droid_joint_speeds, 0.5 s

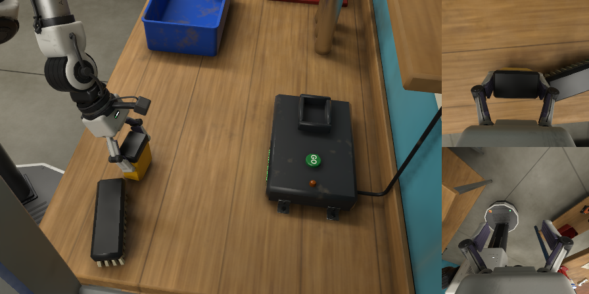R joints 157 0 74 0 -82 0, 564 -248 298, 0 0 -100, 0 -100 0, 96. L joints 155 17 127 -81 -26 102, 502 364 56, 32 25 -91, 62 -79 0, 73. Torso joints 565. Camera 1017 198 726, -50 37 -78, 59 81 1

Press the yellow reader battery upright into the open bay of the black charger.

[0.00, 0.00, 0.00, 0.00, 0.00, 0.00, 0.00, 0.06, -0.01, -0.01, 0.14, -0.02, -0.14, 0.40, 0.000]
